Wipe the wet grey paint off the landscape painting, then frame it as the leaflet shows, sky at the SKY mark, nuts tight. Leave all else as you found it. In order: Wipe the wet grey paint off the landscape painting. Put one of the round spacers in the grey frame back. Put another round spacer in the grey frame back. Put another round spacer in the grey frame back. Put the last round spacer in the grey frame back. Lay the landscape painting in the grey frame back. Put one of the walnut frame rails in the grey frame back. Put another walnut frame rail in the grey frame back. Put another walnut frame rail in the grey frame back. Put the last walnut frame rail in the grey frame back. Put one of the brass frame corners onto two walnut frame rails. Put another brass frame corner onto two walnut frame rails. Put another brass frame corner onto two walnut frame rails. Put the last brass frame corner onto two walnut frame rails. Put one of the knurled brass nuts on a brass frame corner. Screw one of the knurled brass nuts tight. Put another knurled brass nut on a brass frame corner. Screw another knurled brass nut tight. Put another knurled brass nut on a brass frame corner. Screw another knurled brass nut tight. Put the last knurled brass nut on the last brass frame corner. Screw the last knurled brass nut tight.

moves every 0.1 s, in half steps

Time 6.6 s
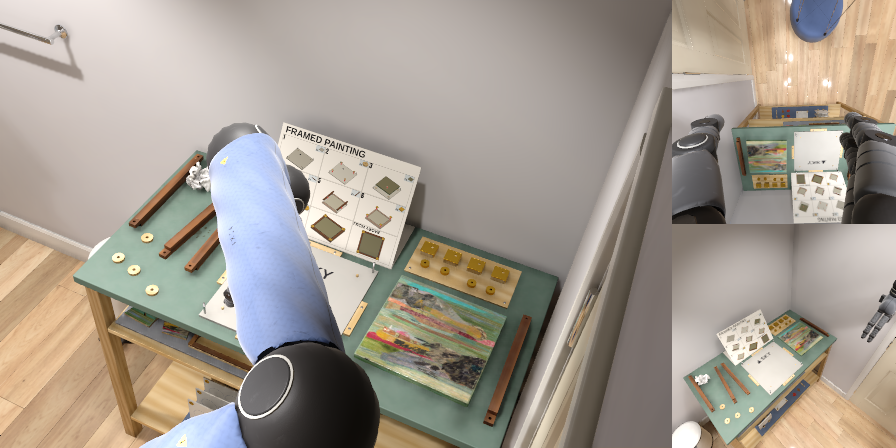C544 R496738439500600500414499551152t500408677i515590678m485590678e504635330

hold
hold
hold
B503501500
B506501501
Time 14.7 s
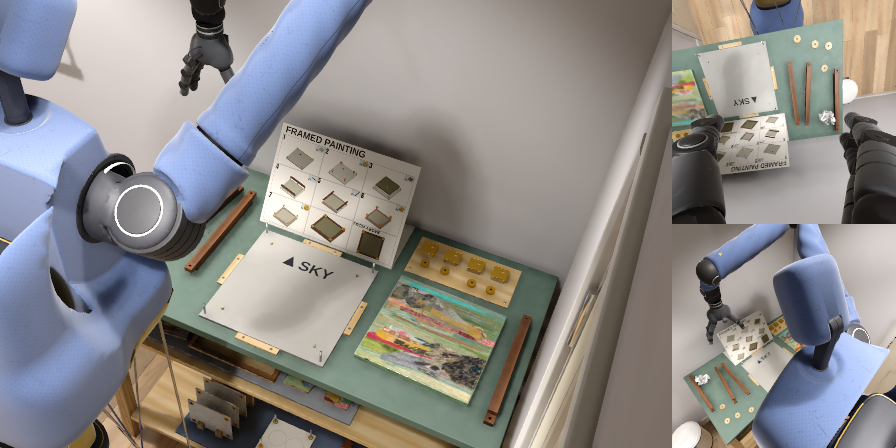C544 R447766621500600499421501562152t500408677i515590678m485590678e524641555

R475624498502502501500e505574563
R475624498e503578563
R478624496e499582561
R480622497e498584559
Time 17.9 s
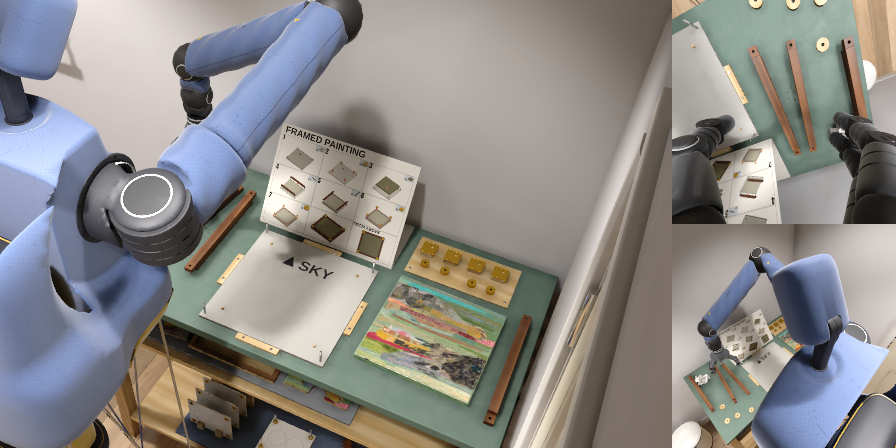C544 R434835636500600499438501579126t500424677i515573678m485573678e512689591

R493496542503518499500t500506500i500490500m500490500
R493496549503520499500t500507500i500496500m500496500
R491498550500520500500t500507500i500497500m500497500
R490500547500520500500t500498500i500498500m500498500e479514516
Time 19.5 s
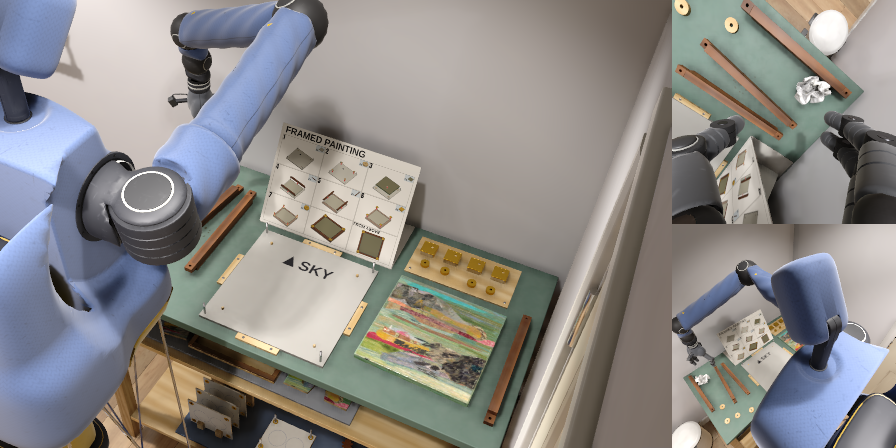C544 R429835674500600499487501599104t500436677i515563678m485563678e495699602

R492522540502516501500
R489542543500518500500
R492564542501518498500e458560523
R490576539503516499500e458566521
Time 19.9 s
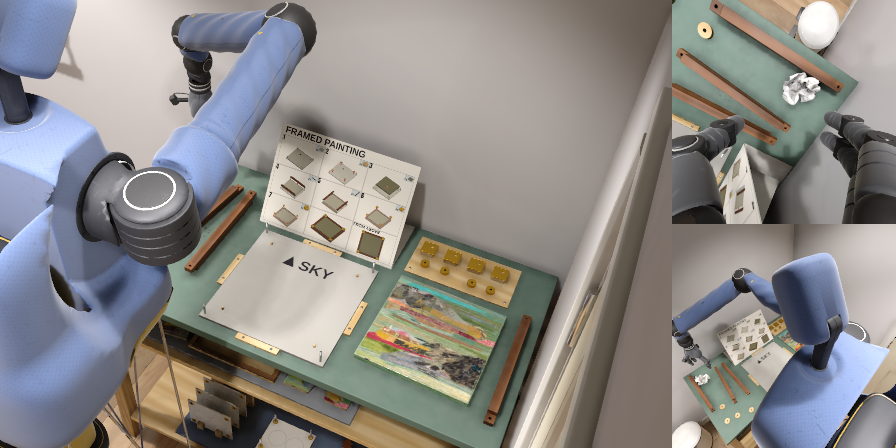C544 R428843682500600499499501600104t500436677i515563678m485563678e488708606

R492576533503514499500e462568518
R494568528503512499500e465566515
R496556522503508499500e469556510
R497548514502506501500e475546510
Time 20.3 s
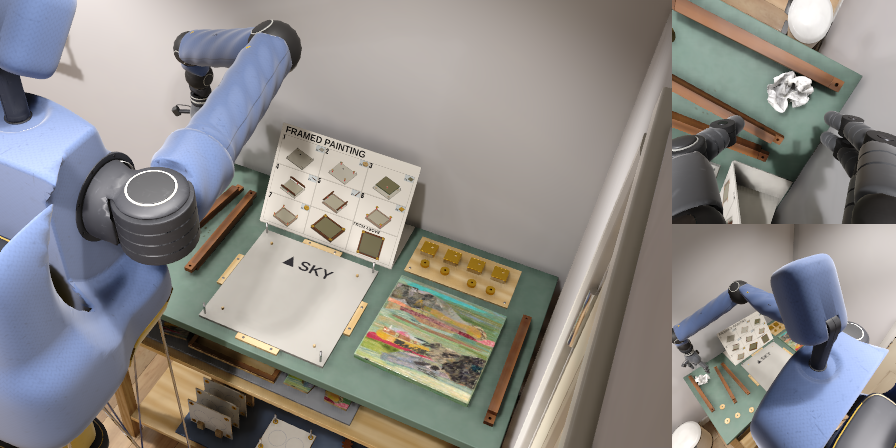C544 R427858689500600499508501600104t500436677i515563678m485563678e481721609

R497536508e483538507
R497526503503502499500e486528504
R496512499
hold
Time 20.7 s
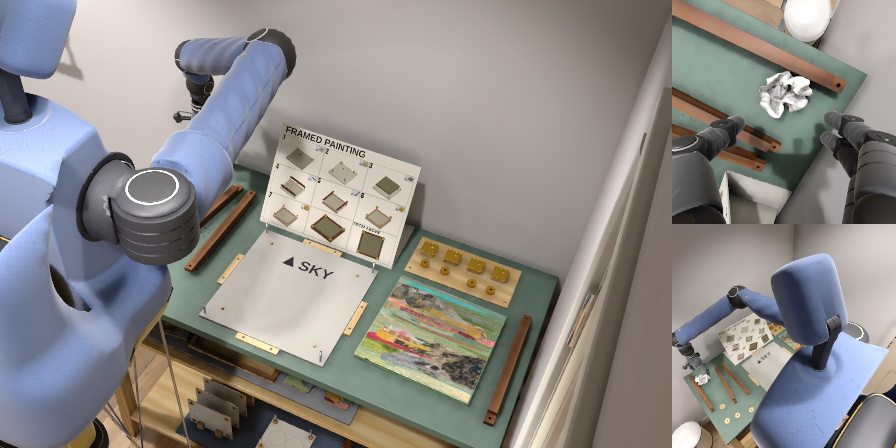C544 R427864690500600500510500599104t500436677i515563678m485563678e479725610

hold
hold
hold
R489510500t500510500i500492500m500492500
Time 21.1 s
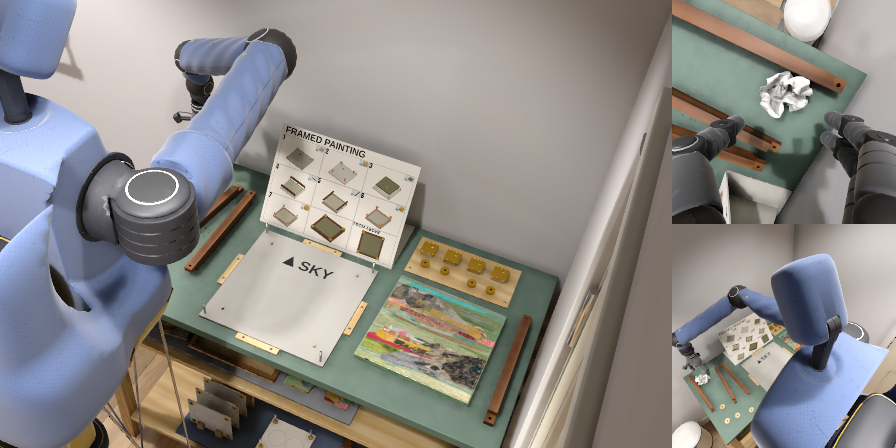C544 R427864690500600500510500599104t500436677i515563678m485563678e479725609

R480520502t500514500i500489500m500489500e482540502
R477528500t500512500i500489500m500489500e483554500
R478528501i500495500m500495500
R478528501i500495500m500495500
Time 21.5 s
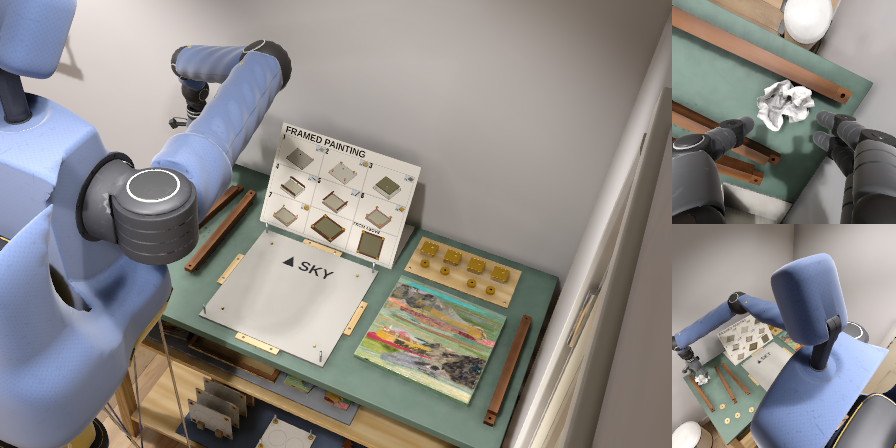C544 R423871691500600500510500600081t500449677i515552678m485552678e477733610

R477526500t500496500i500495500m500495500
R482526498t500503499i500491499m500491499
R486524497t500503500i500499500m500499500
R494522500t500510499i500496499m500496499
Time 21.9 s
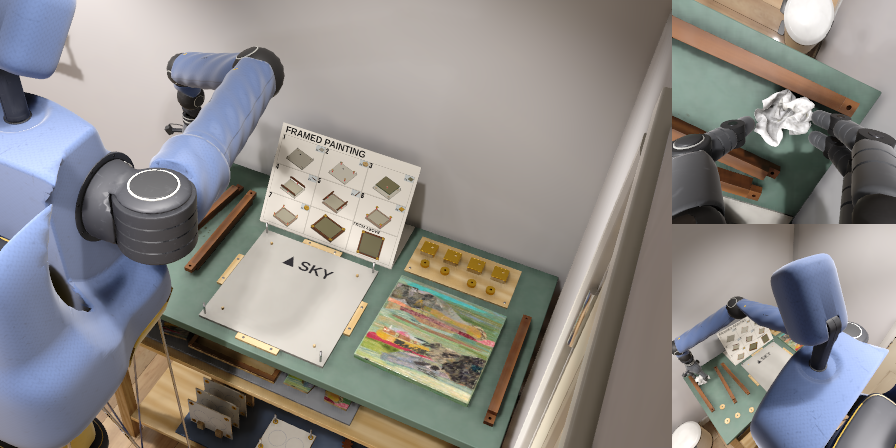C544 R420876691500600500510500599073t500451676i515546678m485546678e473738610

R496522501t500501500i500503500m500503500
R498520499i500502500m500502500
R499518497
R499510497
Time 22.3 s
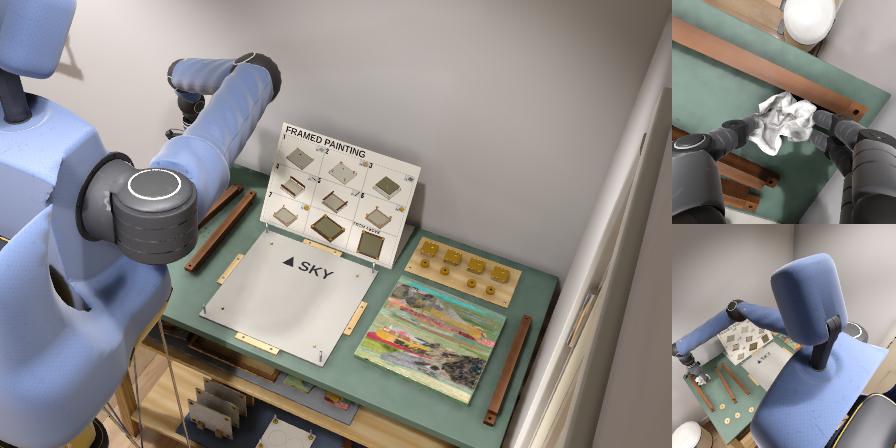C544 R420881691500600500510500599074t500451676i515548678m485548678e471741610

hold
hold
Rt500505500i500495500m500495500
hold
Ri500495500m500495500
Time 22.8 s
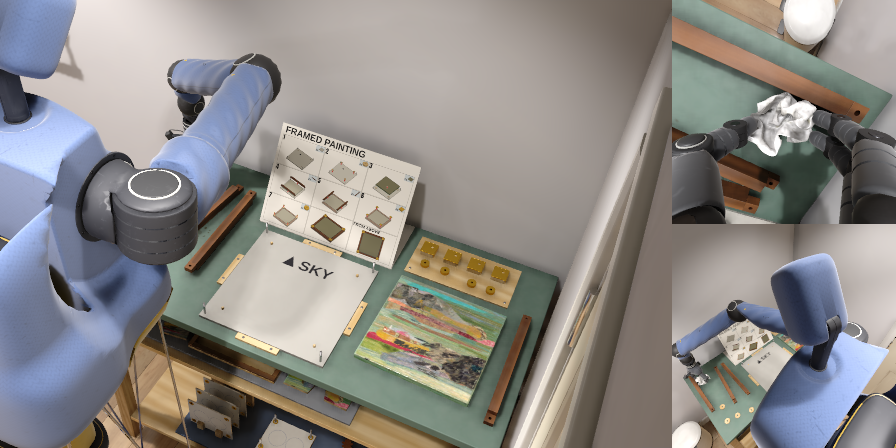C544 R420881691500600500510500599068t500454676i515545678m485545678e471742610

Rt500505500i500495500m500495500
Rt500505500i500495500m500495500
Ri500495500m500495500
Rt500505500i500495500m500495500
